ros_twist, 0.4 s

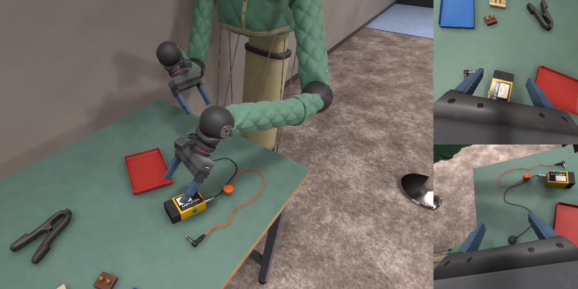R 671 256 167, 1 68 -73, 100 5 6, 92. L 946 458 115, 60 -16 -78, -24 -97 1, 92. Camera 1228 880 662, -56 -54 -63, -69 72 0

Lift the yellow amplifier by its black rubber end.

right_twist: {linear: {x: -0.019, y: 0.033, z: -0.040}, angular: {x: -0.06, y: 0.01, z: 0.08}}
right_gripper: {position: 0.092}
left_twist: {linear: {x: 0.038, y: -0.010, z: -0.071}, angular: {x: 0.04, y: 0.11, z: -0.08}}
left_gripper: {position: 0.092}
